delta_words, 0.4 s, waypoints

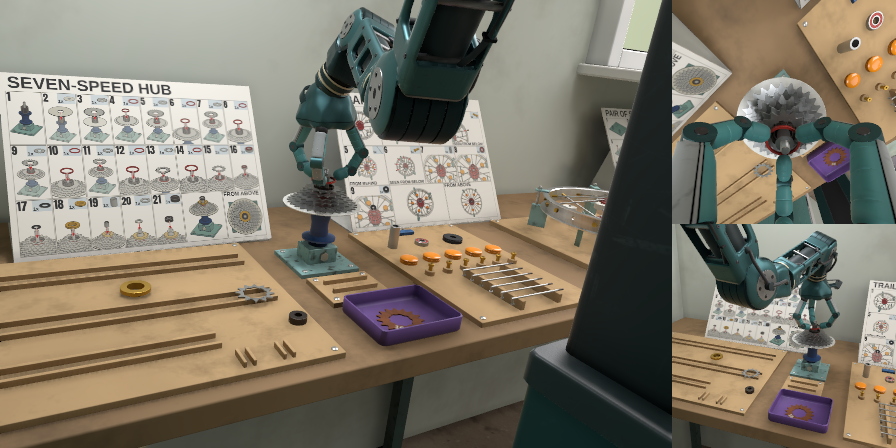R 6 229 901, 7 100 4, 77 -2 -64, 34, tips 0 -26 136, 20 12 137, -24 14 136. Base. Camera 367, 4 32 95, 99 -11 0

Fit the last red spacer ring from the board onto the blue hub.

R right 1 down 6 away 2 tipaway 1 tipright 1 close 15t500505497i492496495m508495495 B500500500
